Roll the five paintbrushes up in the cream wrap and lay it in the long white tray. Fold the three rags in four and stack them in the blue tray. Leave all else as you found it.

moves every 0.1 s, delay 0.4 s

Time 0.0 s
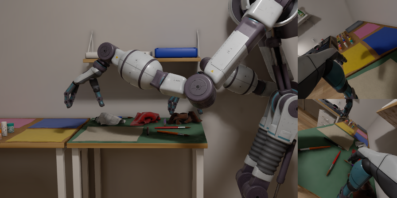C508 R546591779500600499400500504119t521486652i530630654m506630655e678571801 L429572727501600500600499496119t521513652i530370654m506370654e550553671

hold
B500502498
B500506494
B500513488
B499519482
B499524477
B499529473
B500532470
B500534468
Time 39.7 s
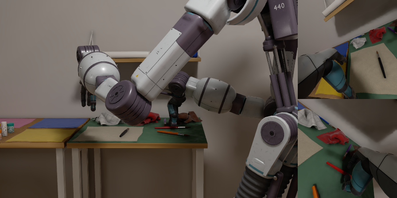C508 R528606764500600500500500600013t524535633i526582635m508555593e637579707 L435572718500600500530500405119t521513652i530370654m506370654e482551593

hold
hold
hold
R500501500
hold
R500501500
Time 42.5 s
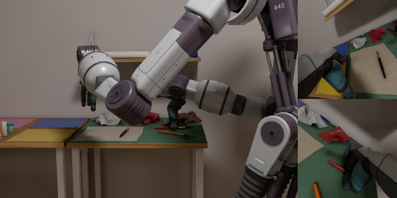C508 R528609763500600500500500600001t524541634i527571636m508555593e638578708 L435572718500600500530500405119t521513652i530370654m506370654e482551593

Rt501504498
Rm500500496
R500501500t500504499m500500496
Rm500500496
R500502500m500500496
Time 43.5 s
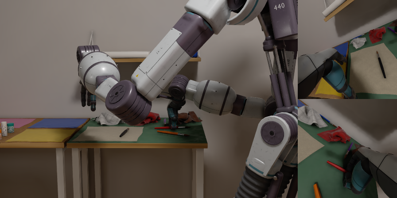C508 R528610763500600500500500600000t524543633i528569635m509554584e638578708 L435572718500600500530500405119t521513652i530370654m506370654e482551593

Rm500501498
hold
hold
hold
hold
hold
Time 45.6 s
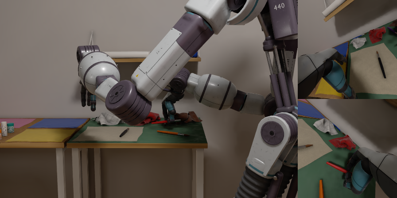C508 R522601762500600500476500597000t524543633i528569635m509555579e639576715 L435572718500600500530500405119t521513652i530370654m506370654e482551593

R476497492500487500500
R477497493500487501500
R478498492499488501500
R480500493499488501500
R481500493500487500500
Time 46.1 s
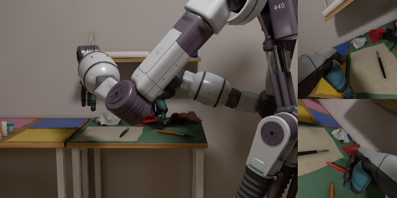C508 R510598757501600500453500588000t524543633i528569635m509555579e633574721 L435572718500600500530500405119t521513652i530370654m506370654e482551593

R482500494500487500500e493494514
R482500494499487501500
R482501494499488501500
R482501493500488501500
R482501493500487501500
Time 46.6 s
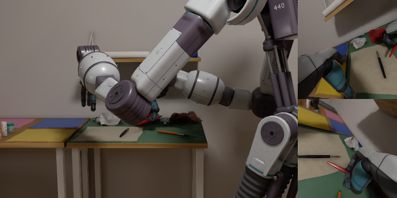C508 R498598753501600500433500575000t525543633i527569635m509556579e627572726 L435572718500600500530500405119t521513652i530370654m506370654e482551593

R482501493499487500500
R482501494499487500500
R482502493499487501500
R483503493500488501500
R482503493500488500500
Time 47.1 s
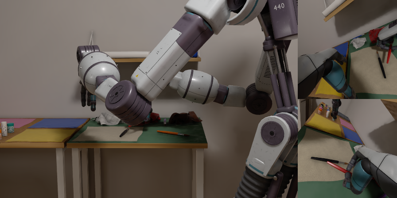C508 R488598750500600501417500556000t525543633i527569635m509556579e622569732 L435572718500600500531500405119t521513652i530370654m506370654e482551593

R482503493499487500500
R482504494499487500500
R483505494500488501500
R484505494500489501500
R488504495499491500500
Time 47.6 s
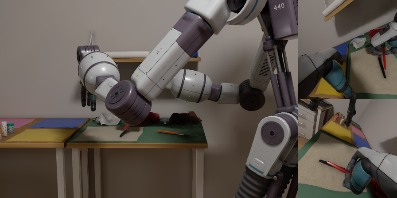C508 R478599746501600500406500535000t525543633i527569635m509556579e615565737 L435572718500600500530500405119t521513652i530370654m506370654e482551593

R491503496499494500500
R495502498500497501500
hold
hold
R500502500
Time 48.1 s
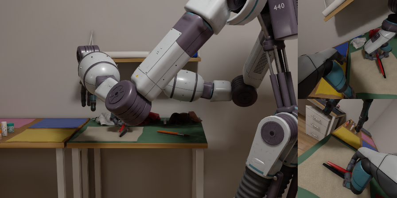C508 R469602743501600500401501514000t525543633i527569635m509556579e607561741 L435572718500600500530500405119t521513652i530370654m506370654e482551593

R499505500t499503499
R499506499
R499505500500501500500
R499505500
R499505500500501500500
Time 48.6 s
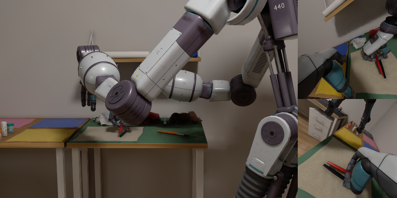C508 R467603743500600500401500511000t525543633i527569635m509556579e607561741 L435572718500600500530500405119t521513652i530370654m506370654e482551593

hold
hold
hold
Rt500502500i500498499
Rt500499500i500499500
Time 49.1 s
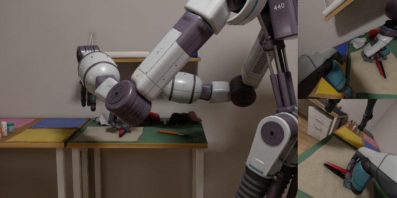C508 R467606742500600500401500512000t524543633i527569635m509556579e606561740 L435572718500600500530500405119t521513652i530370654m506370654e482551593

Ri500501500
hold
Rt500499500i500502500
Rt500498500i499504500m500499502
Rt500494500i499508500m500499507
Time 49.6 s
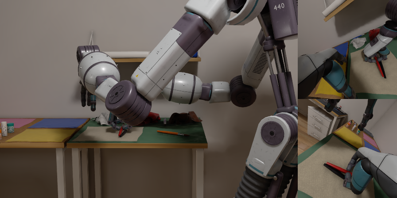C508 R467606742500600500401500513000t524542633i527569636m509556579e606561740 L435572718500600500530500405119t521513652i530370654m506370654e482551593

Rt500492500i499510500m500498509
Rt500494500m500499509
Rt500498501m500500507
hold
Rt500501500m500500503
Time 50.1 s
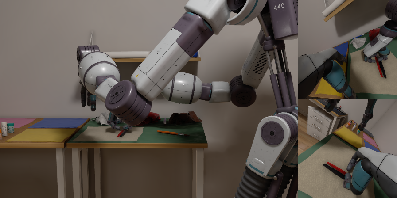C508 R467606742500600500401500513004t524540633i527573635m509555581e606561740 L435572718500600500530500405119t521513652i530370654m506370654e482551593

hold
Rm500500501
hold
hold
R500493500
R500486500
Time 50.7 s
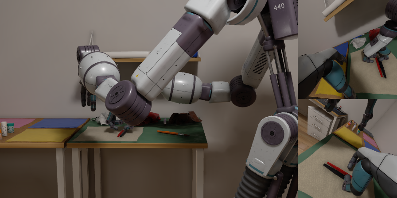C508 R467606742500600500401500513012t524535633i526581636m508554593e606561740 L435572718500600500530500405119t521513652i530370654m506370654e482551593

R502485500500496500500
R505490499500491499500e503491515
R511492498500488499500
R517492497499487500500
R524495495499487500500
R529495494499486500500
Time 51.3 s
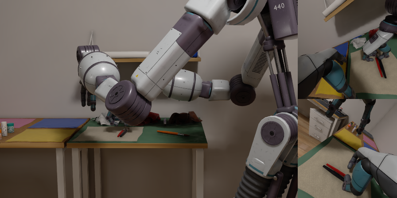C508 R467601742500600500400500508012t524535633i526581636m508554593e606560741 L435572718500600500530500405119t521513652i530370654m506370654e482551593

R533495494499486500500
R534496495499486499500
R535498495499486499500
R534499495499486499500
R532500495499486499500
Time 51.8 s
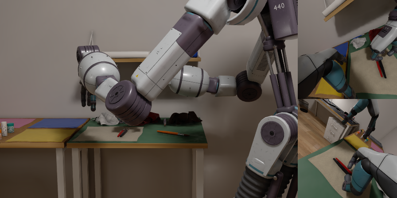C508 R479597740500600500401500484012t524535633i526581636m508554593e615557750 L435572718500600500530500405119t521513652i530370654m506370654e482551593

R530500496499486500500
R528502497499486500500
R526503497499486499500
R526505497500486499500
R526506498500486499500
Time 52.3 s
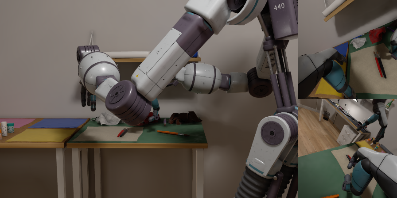C508 R497596737500600500409500459012t524535633i526581636m508554593e630553757 L435572718500600500530500405119t521513652i530370654m506370654e482551593

R525508498499486499500
R525509498499486499500
R525511498500487499500
R522510499500488499500
R518508499499490499500
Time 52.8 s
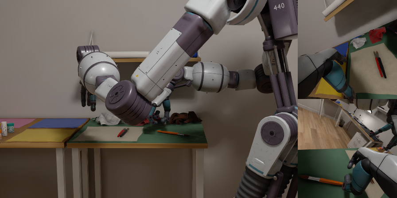C508 R512598735500600501423500436012t524535633i526581636m508554593e640549762 L435572718500600500530500405119t521513652i530370654m506370654e482551593

R513506500499493500500
R507504500500496500500
hold
hold
hold
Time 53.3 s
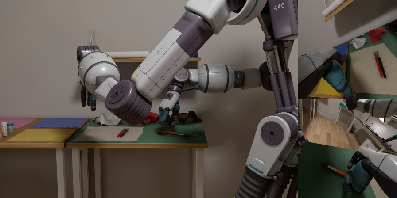C508 R523603734500600500439500421012t524535633i526581636m508554593e647546764 L435572718500600500530500405119t521513652i530370654m506370654e482551593

R499503499
R499507499
R500508499
R500507499
R499507499
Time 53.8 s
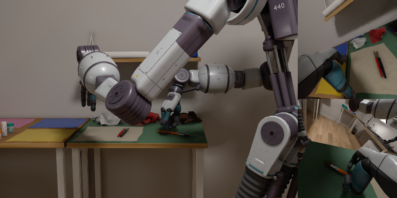C508 R524604734500600500441500420012t524535633i526581636m508554593e648546764 L435572718500600500530500405119t521513652i530370654m506370654e482551593

R499507499
R500505500
hold
R500500500
hold
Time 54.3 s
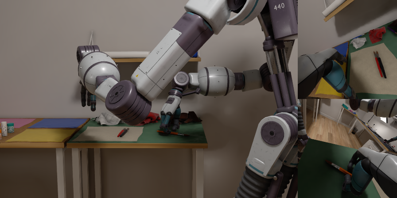C508 R524608733500600500441500420012t524535633i526581636m508554593e648547763 L435572718500600500530500405119t521513652i530370654m506370654e482551593

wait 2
R500501500
hold
R500501500
R500501500
hold
R500501500
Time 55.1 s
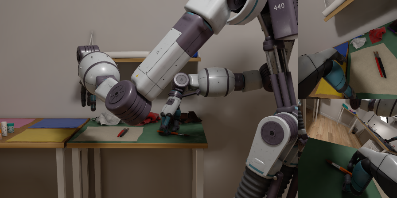C508 R524609733500600500441500420012t524535633i526581636m508554593e647548763 L435572718500600500530500405119t521513652i530370654m506370654e482551593

R500501500
R500502500
hold
hold
Rt500501500i500498500
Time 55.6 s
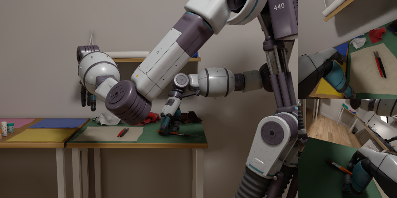C508 R524609733500600500441500420012t524535633i526581636m508554593e647548762 L435572718500600500530500405119t521513652i530370654m506370654e482551593

Rt500505500i500495500
hold
Ri500495500
Ri501495500
Rt500501500i501495500
Rt500502500i501495500
Rt500503500i500495500
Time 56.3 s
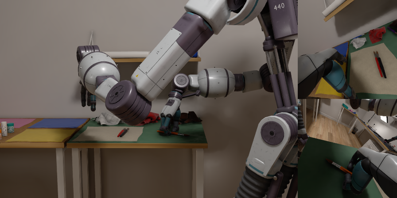C508 R524610733500600500441500420006t524539633i526577635m509554593e647548762 L435572718500600500530500405119t521513652i530370654m506370654e482551593

Rt500504500i500495500
Rt500501499i500500499
R500501500t500503498i500498498m500500498
Rm500499496
R500501500t501503498
